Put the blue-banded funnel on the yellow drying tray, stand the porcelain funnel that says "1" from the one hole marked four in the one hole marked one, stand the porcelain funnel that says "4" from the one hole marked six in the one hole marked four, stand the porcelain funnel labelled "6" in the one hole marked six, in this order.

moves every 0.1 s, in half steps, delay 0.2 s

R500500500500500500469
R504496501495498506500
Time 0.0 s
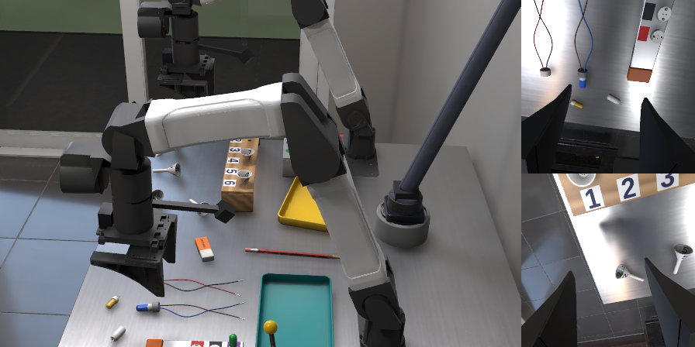C531 R473687626501600499495499400075 L465687479501600500495501400075

R510492501486494517500
R523488499476486532500
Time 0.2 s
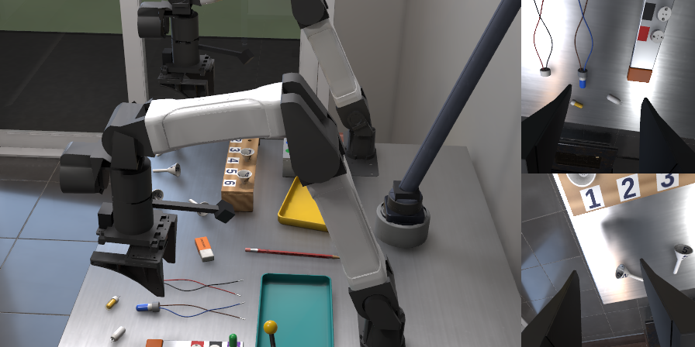C531 R473687626501600499495499400055 L465687479501600500495501400075

R535484500469480545500
R545486499468474555500
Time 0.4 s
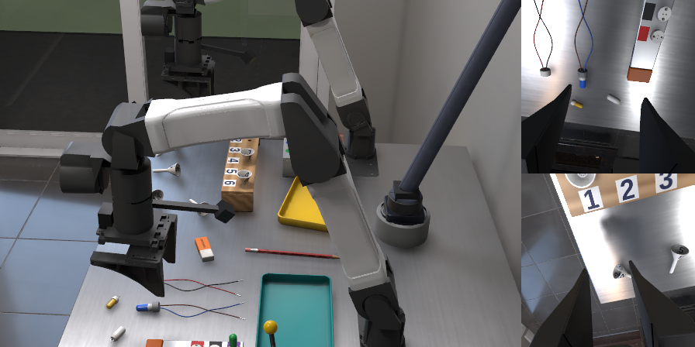C531 R473687626499600496497496400044 L465687479501600500495501400075

R552492497471470560500
R554500496478468562500
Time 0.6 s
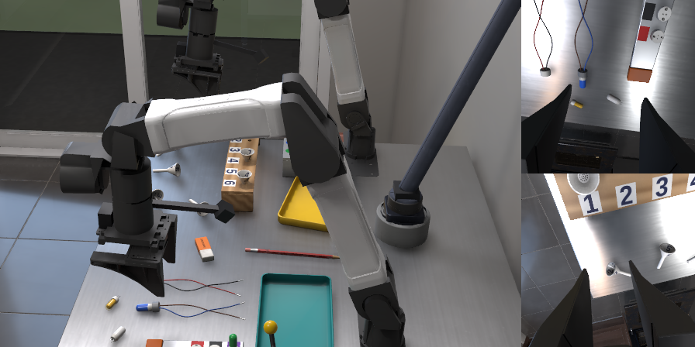C531 R477685626484597484505485401044 L465687479501600500495501400075

R554504496485468563500
R554506496491468565500
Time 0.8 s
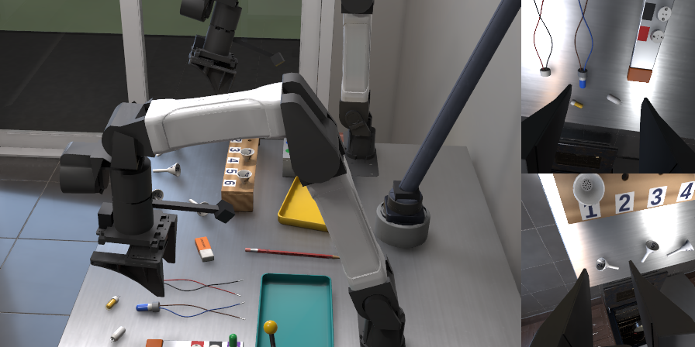C531 R481684626469591474517479404044 L465687479501600500495501400075

R552508497496470568500
R544510497501472564500
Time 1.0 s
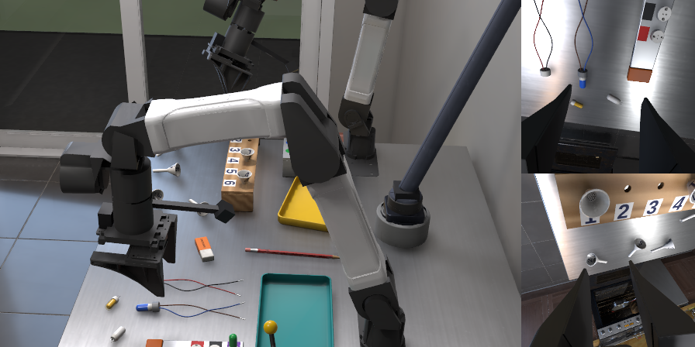C531 R485685626455583467530479407044 L465687479501600500495501400075

R534512499506476555500
R523512499506480544500
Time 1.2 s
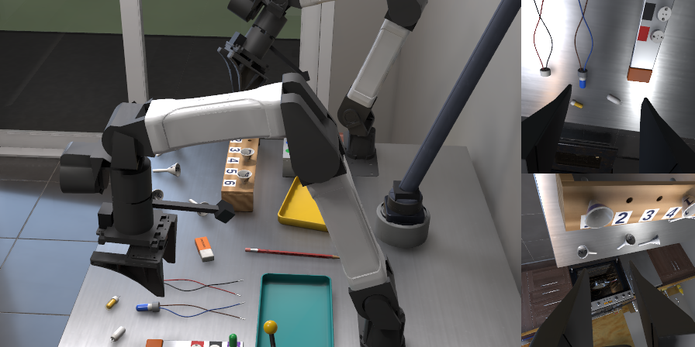C531 R489685626446575463538483409044 L465687479501600500495501400075

R513512498504486531500
R507510498503492520500
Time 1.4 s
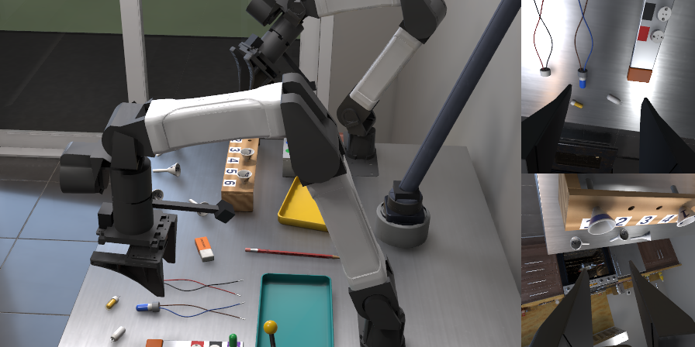C531 R493686626435564459549494413044 L465687479501600500495501400075

hold
hold
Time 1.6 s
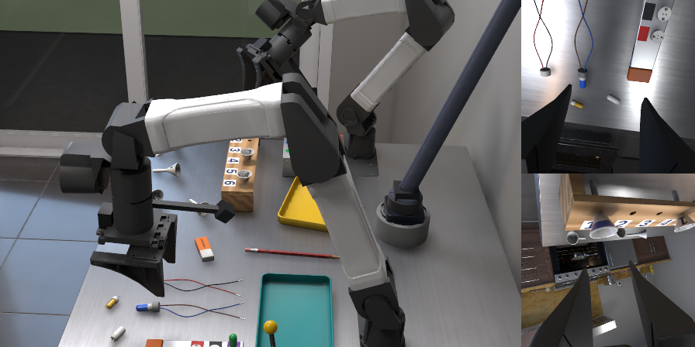C531 R493687626431559457552499415044 L465687479501600500495501400075

hold
R500522492502492504500
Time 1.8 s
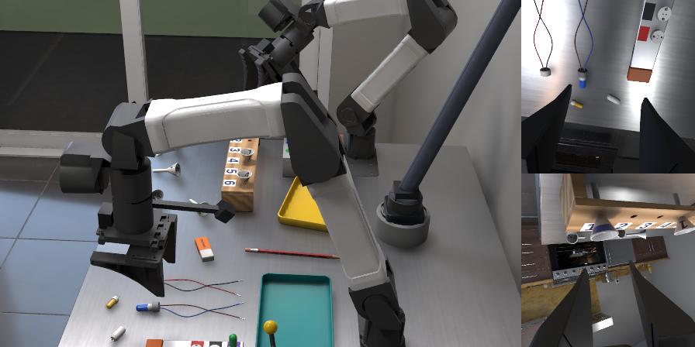C531 R494688626430558457553500415044 L465687479501600500495501400075

R501544487506486505500
R501556487
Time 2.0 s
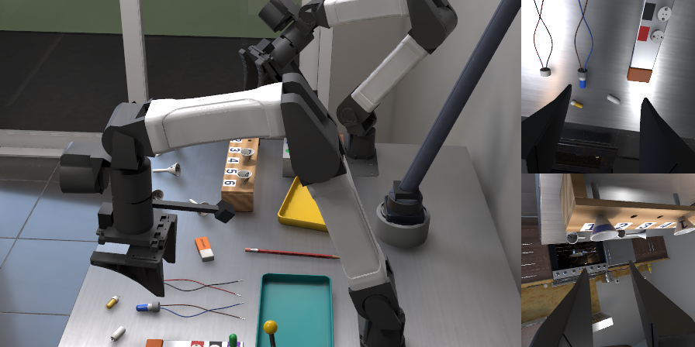C531 R494688626431558457553501415044 L465687479501600500495501400075

R498552490
R498540493
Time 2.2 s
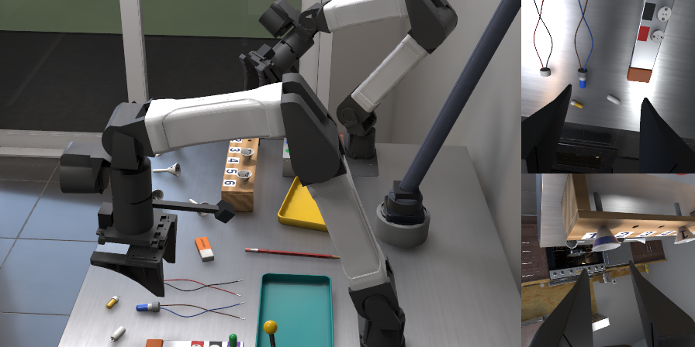C531 R494692625431558456556503417044 L465687479501600500495501400075

R500528494
hold
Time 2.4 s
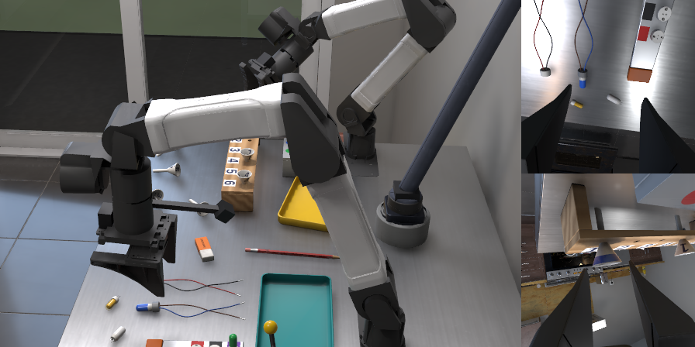C531 R494696625431557455557503418044 L465687479501600500495501400075

R501510496
hold
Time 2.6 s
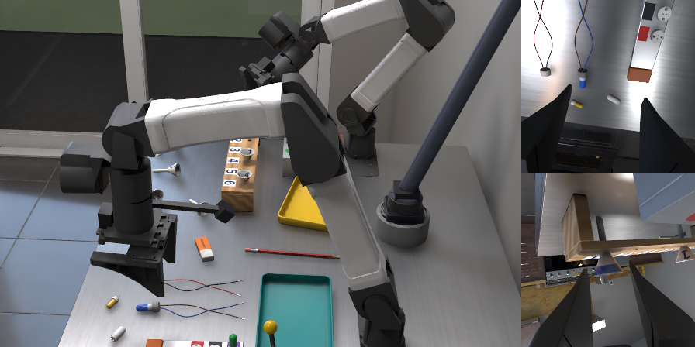C531 R494698624431557455557504418044 L465687479501600500495501400075

hold
R501506496500496500482
hold
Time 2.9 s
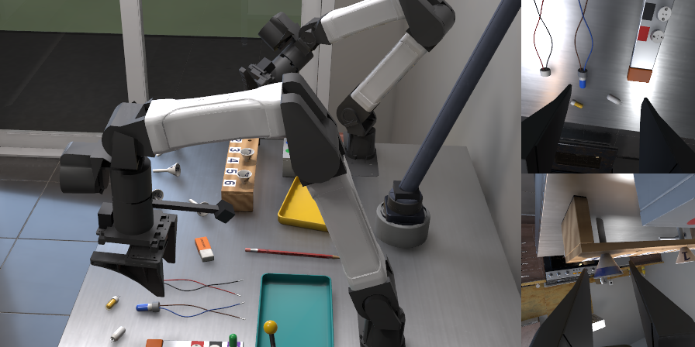C531 R494698624431557455557504418044 L465687479501600500495501400075

hold
R501506496499498499494
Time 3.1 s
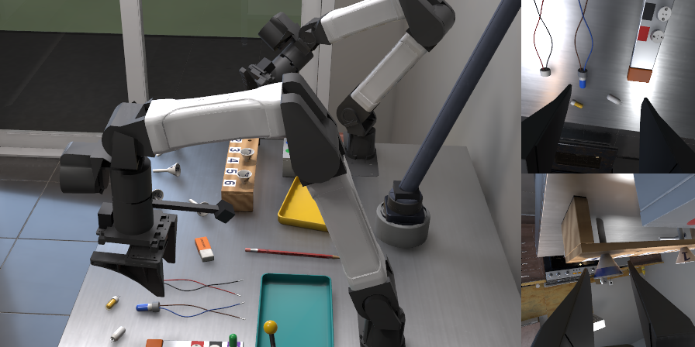C531 R494698624431557455557504418031 L465687479501600500495501400075

hold
hold
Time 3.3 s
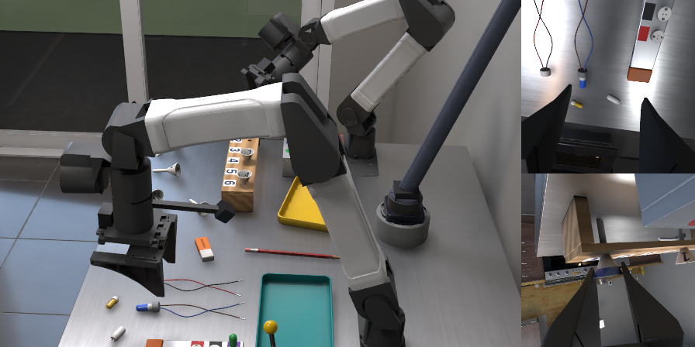C531 R494698624431557455557504418029 L465687479501600500495501400075

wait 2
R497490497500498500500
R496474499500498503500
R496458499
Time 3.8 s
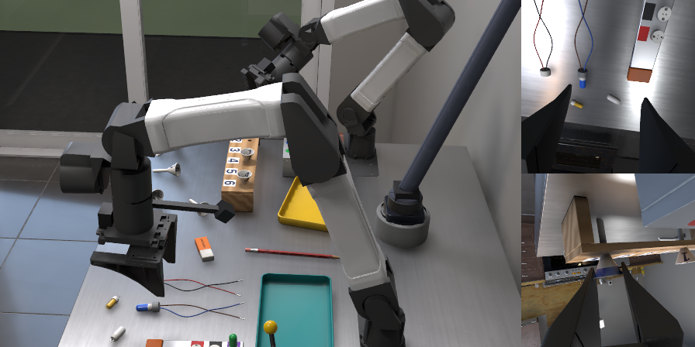C531 R494698624431557455557504418029 L465687479501600500495501400075

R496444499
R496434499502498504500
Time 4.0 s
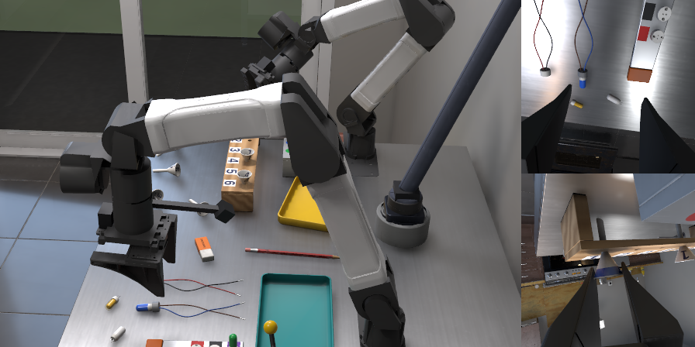C531 R494697624432557455557504418029 L465687479501600500495501400075

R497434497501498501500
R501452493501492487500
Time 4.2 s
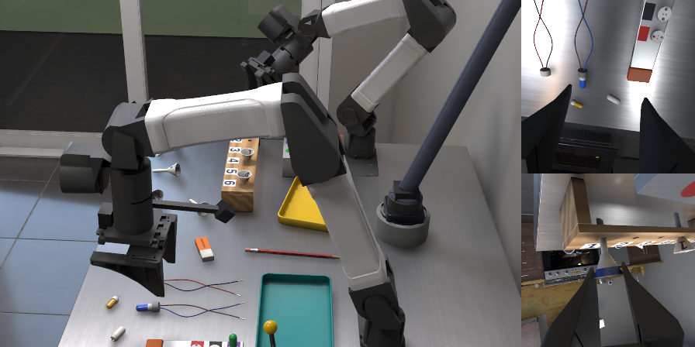C531 R494694624432557455557504418029 L465687479501600500495501400075

R508474486501486473500
R516494474503476456500
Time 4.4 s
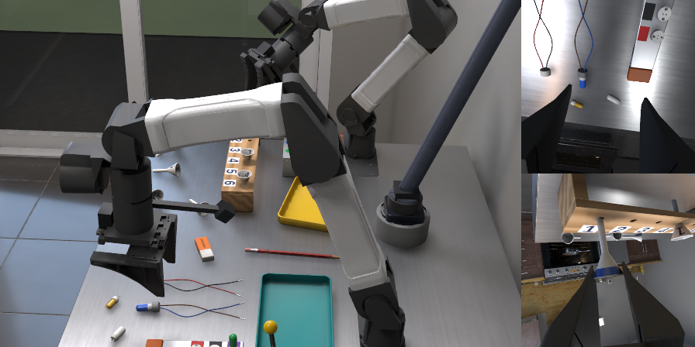C531 R494687624432558455558504418029 L465687479501600500495501400075

R524500460508470445500
R532500451515466440500
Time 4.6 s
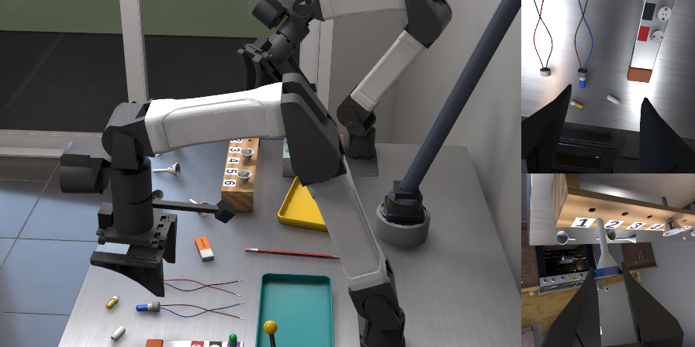C531 R494686623440563452561498421029 L465687479501600500495501400075

R538498445524466440500
R539500441532464442500
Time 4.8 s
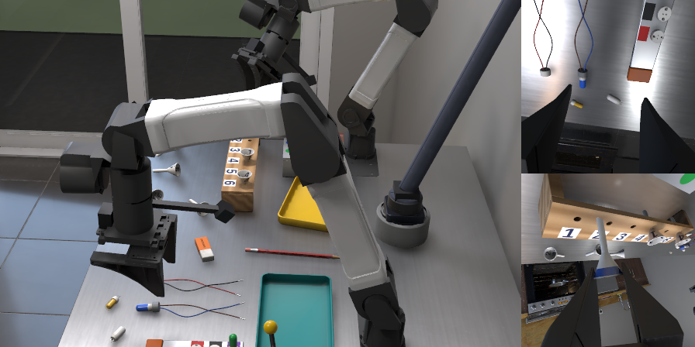C531 R497686619456573448567488427029 L465687479501600500495501400075

R539502438538464448500
R538502434545462455500
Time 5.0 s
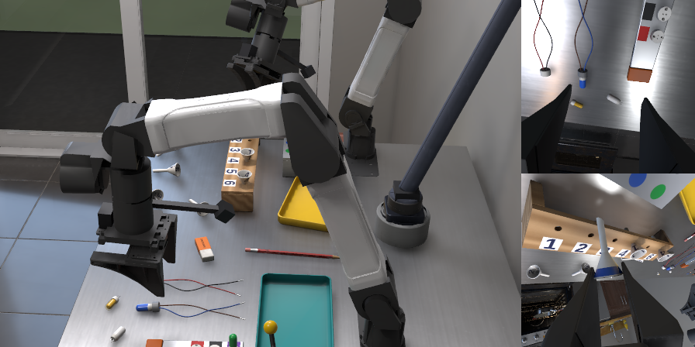C531 R500686614475583450572481433029 L465687479501600500495501400075

R539502432550460462500
R539502429554460469500
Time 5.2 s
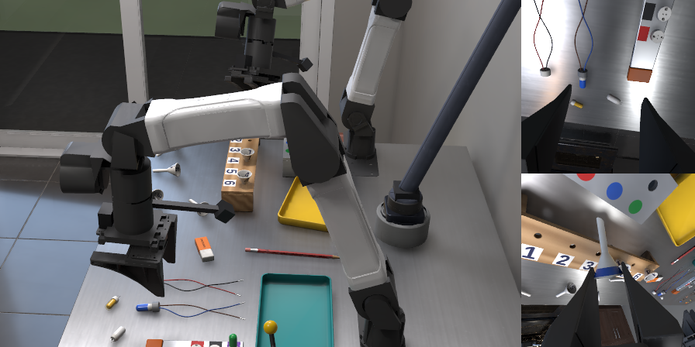C531 R504687609494591458576477439029 L465687479501600500495501400075

R537502428557458477500
R536506424558456488500
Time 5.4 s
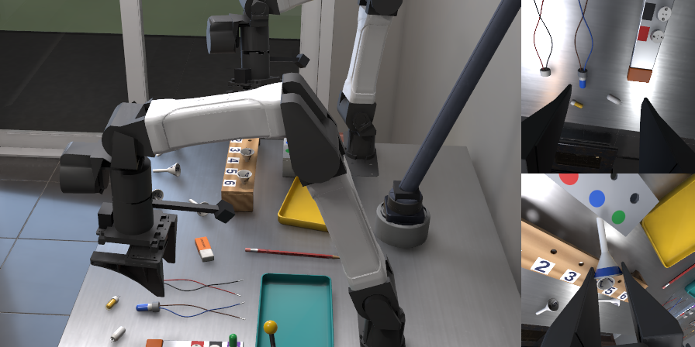C531 R507687603508596472581477445029 L465687479501600500495501400075

R536510418558454497500
R540514411553452508500
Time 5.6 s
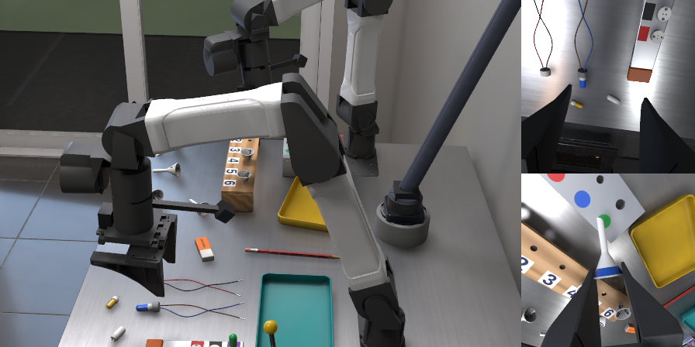C531 R510687597517598490586480452029 L465687479501600500495501400075

R542520402547452517500
R548528394533462517500
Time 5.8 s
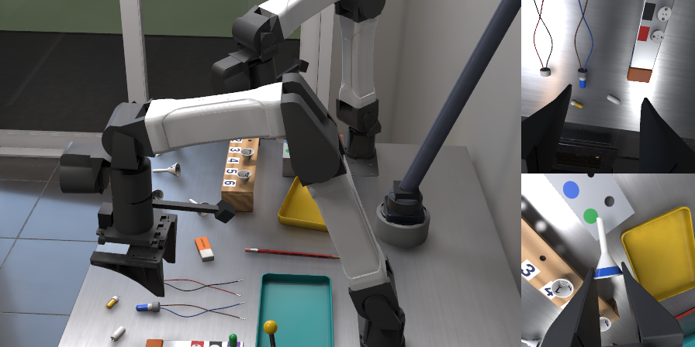C531 R513688590517598509592487462029 L465687479501600500495501400075

R548538391522474512500
R545546405517486502500
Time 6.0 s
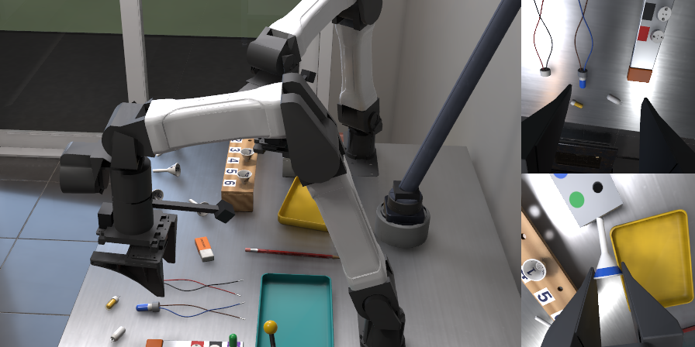C531 R517690581509597523597497475029 L465687479501600500495501400075

R537552425517494494500
R527548454517498491500
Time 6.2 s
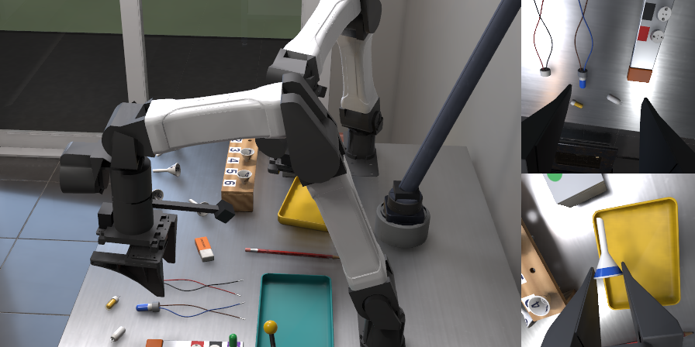C531 R521694572505596529598501481029 L465687479501600500495501400075

R516540477517500491500
R510524493
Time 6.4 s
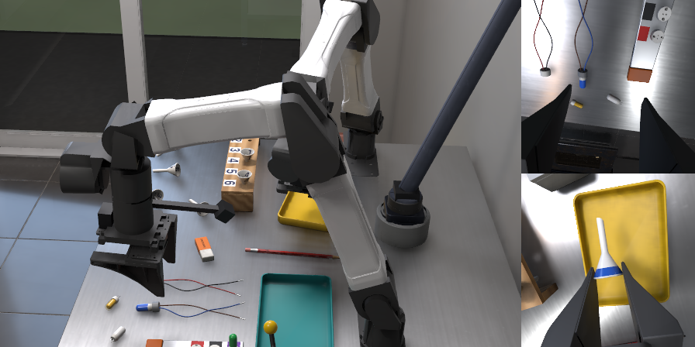C531 R523697567505595532598500483029 L465687479501600500495501400075

R506512497
hold
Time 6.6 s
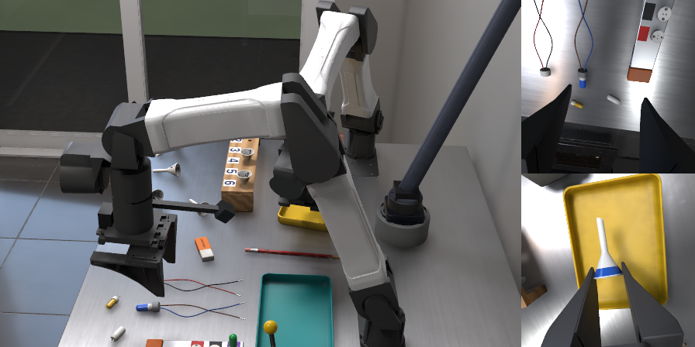C531 R524701565507593536599499483029 L465687479501600500495501400075

R504502496503500497500
hold
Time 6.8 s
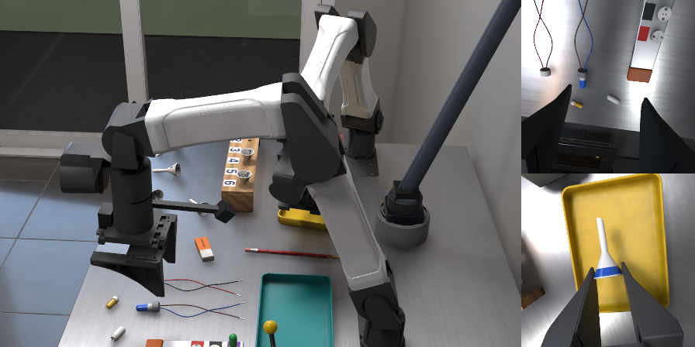C531 R525702565508592538599498483029 L465687479501600500495501400075

hold
R501526501501502499500
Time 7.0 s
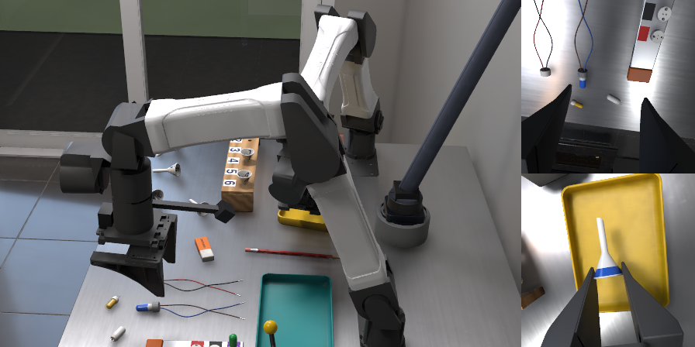C531 R525702564509592538598498483029 L465687479501600500495501400075

R497550503503504497500
R500558503
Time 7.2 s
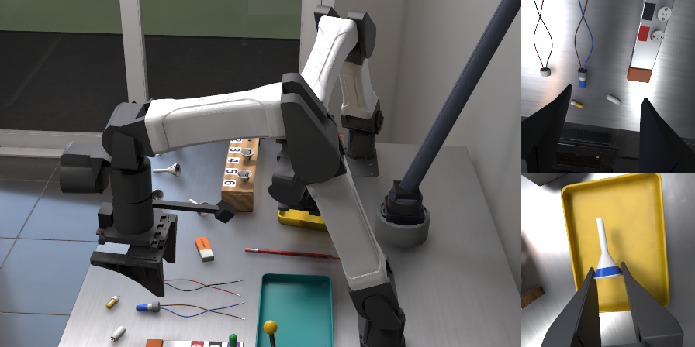C531 R525702564509592538598498483029 L465687479501600500495501400075

R503548506504502498500
R503530506
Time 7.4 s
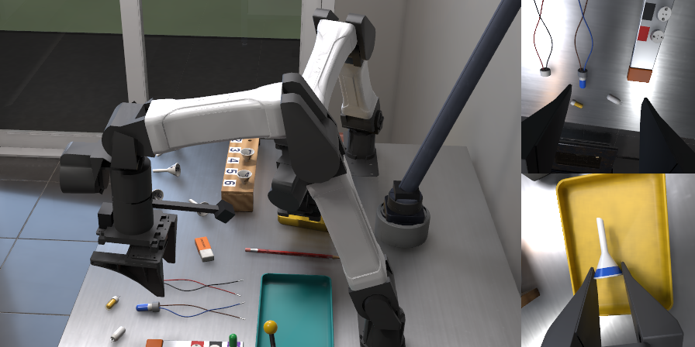C531 R524706564509592538598498482029 L465687479501600500495501400075

R502516504
hold
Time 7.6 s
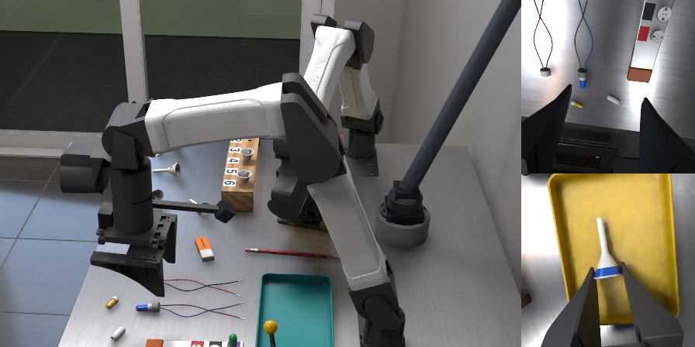C531 R524709564509592539598498482029 L465687479501600500495501400075

hold
R502508504501502499513
hold
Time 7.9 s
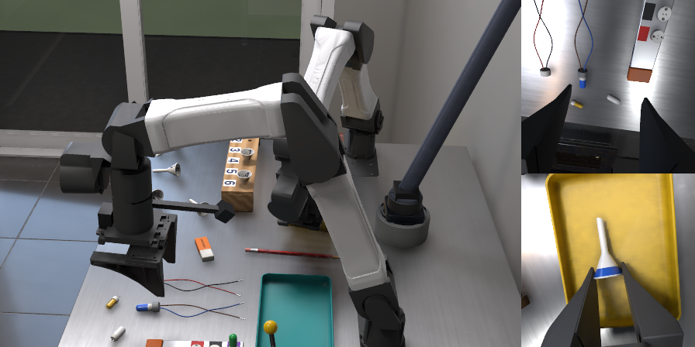C531 R524710564509592539598498482029 L465687479501600500495501400075

hold
R501508501
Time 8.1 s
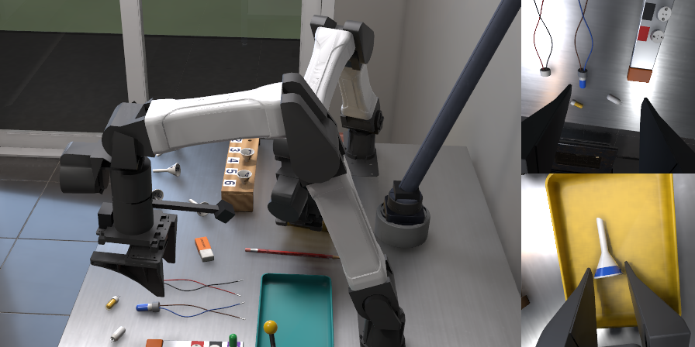C531 R524710564509592539598498482036 L465687479501600500495501400075

hold
hold
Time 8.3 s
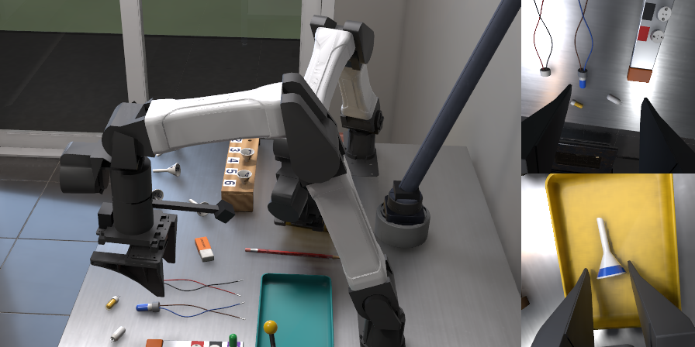C531 R524710564509592539598498482042 L465687479501600500495501400075

hold
hold
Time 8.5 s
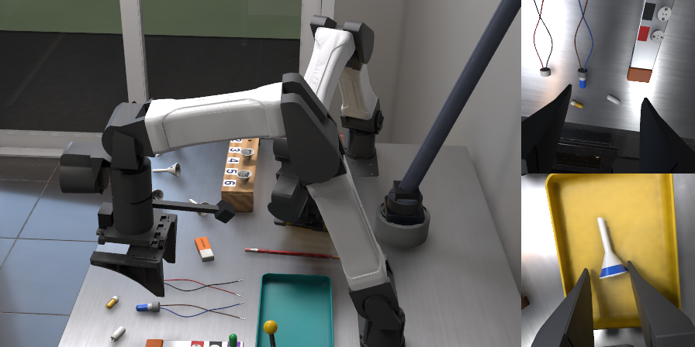C531 R524710564509592539598498482042 L465687479501600500495501400075

hold
hold
